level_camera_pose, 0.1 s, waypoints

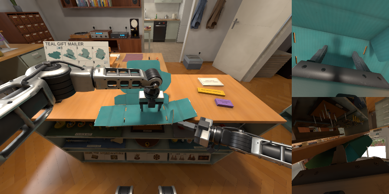R 168 407 263, -79 28 55, -57 0 -82, 0. L 25 399 349, 0 99 15, 100 0 2, 79. Base. Head 0 42. Camera 415, 0 67 74, 100 0 0
R542602316421528555443500418000 L506600337500599515600500502079 B500500500 E500500

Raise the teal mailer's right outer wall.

R543597319419528551447500415000 L506603336500599514600500501080 E501499
